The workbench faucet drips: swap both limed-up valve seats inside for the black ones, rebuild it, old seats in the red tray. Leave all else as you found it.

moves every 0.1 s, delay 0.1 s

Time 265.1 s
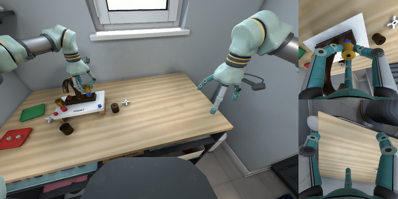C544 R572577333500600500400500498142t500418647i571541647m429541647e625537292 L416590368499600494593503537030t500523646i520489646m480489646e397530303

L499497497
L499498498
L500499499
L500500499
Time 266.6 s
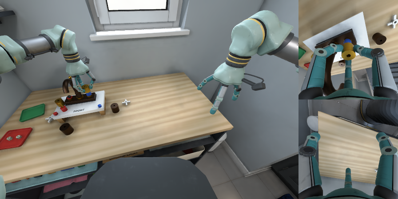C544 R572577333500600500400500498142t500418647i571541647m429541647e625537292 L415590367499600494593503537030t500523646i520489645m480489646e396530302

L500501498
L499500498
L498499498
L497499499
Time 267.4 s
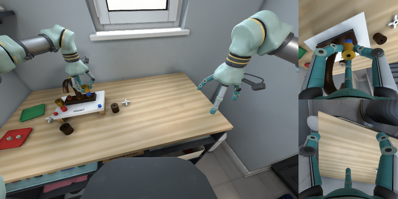C544 R572577333500600500400500498142t500418647i571541647m429541647e625537292 L414590368499600494593503538030t500523646i520489645m480489646e396530303

L500497500
L501497501
L502496501
L502497500
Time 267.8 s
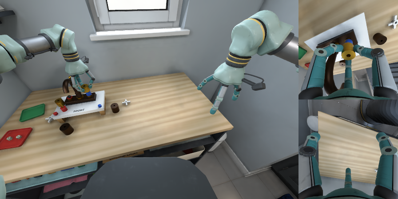C544 R572577333500600500400500498142t500418647i571541647m429541647e625537292 L414590368499600494593503537030t500523646i520489646m480489646e397530303

L501498499
L501500499
L500501499
L500502499
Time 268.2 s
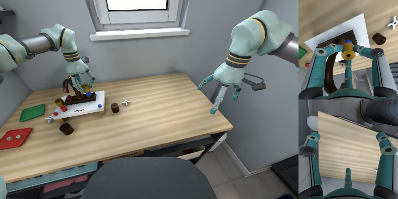C544 R572577333500600500400500498142t500418647i571541647m429541647e625537292 L415590368499600494593503537030t500523646i520489646m480489646e397530303

hold
L500501498
L500501498
L500501498
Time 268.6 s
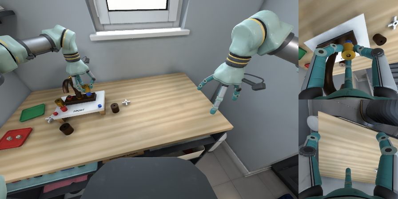C544 R572577333500600500400500498142t500418647i571541647m429541647e625537292 L415591368499600494593503537030t500523646i520489646m480489646e397530303

L500502499
hold
L500502499
hold
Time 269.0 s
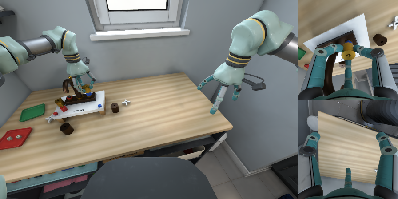C544 R572577333500600500400500498142t500418647i571541647m429541647e625537292 L415592369499600494593503537030t500523646i520489646m480489646e397531303

L500501498
L500501498
L500501498
L500501498
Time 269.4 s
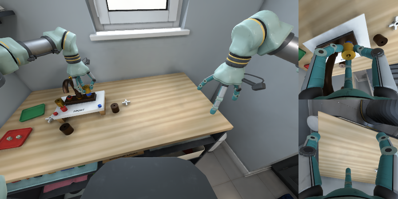C544 R572577333500600500400500498142t500418647i571541647m429541647e625537292 L415592368499600494593503537030t500523646i520489646m480489646e397531303

L500501499
L500501499
L500501499
L501501498
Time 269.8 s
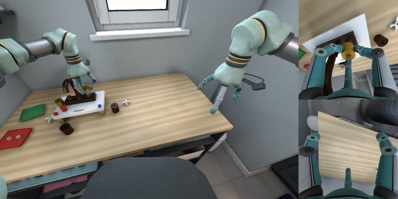C544 R572577333500600500400500498142t500418647i571541647m429541647e625537292 L415593369499600494593503537030t500523646i520489646m480489646e397532303

L500502498
L500502498
hold
L500501499
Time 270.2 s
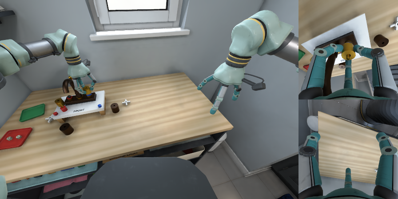C544 R572577333500600500400500498142t500418647i571541647m429541647e625537292 L415594368499600494593503537030t500523646i520489646m480489646e396532303

L500501499
L500502499
hold
L500501498
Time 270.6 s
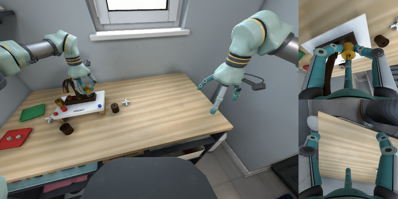C544 R572577333500600500400500498142t500418647i571541647m429541647e625537292 L415595369499600494593503537030t500523646i520489646m480489646e396533304

L500501498
L500501498
L500502498
hold
